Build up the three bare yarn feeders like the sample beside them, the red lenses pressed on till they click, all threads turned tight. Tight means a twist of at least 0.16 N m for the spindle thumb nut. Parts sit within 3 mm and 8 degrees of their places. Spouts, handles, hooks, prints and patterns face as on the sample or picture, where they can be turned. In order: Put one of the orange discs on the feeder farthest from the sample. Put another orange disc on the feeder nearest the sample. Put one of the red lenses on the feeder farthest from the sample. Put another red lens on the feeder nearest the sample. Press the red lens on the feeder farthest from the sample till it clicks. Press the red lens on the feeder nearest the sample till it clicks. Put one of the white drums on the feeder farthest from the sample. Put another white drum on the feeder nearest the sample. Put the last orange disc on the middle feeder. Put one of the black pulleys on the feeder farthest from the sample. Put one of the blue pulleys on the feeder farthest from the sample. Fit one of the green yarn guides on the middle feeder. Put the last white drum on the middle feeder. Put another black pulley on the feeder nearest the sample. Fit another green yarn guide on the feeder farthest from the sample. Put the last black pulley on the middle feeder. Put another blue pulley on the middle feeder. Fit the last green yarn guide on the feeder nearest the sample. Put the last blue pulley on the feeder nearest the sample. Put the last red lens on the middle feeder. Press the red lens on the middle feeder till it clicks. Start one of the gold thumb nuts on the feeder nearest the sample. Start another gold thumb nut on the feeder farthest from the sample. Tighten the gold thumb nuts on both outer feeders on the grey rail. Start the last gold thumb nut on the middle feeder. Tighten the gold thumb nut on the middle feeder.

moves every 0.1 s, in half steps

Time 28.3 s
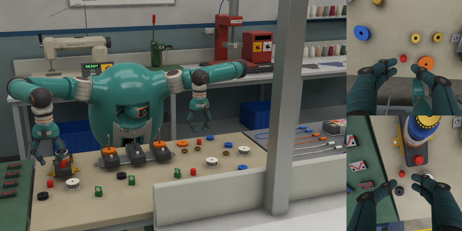C519 R386650555500600500599500517030t500476645i512523647m488523647e343597616 L526655647499600500404499471029t500523645i512477647m488477647e578598701

R489542490500502500500 L502508501t500501500
R499522497
hold
R500500500
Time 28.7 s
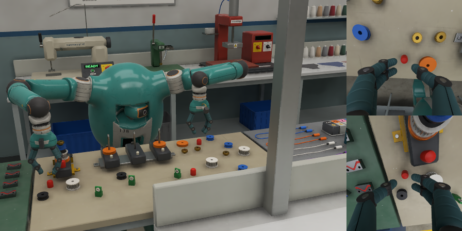C519 R385656554500600500599500516030t500476645i512523647m488523647e343599616 L526656647500600500404500471030t500524645i512477647m488477647e578599701

hold
R500504500 L500504500
R500520500 L498520499
R503538499 L497538501
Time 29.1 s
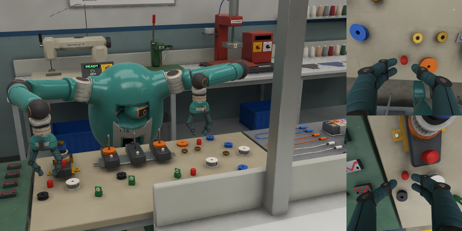C519 R385659554500600500599500516030t500476645i512523647m488523647e343600616 L526659647500600500404500471030t500524645i512477647m488477647e578599701

R501544498 L497544501
R501540498 L498540499
R500528500 L500528500
R500518500t500504500i500495500m500495500 L500518500t500496500i500505500m500505500
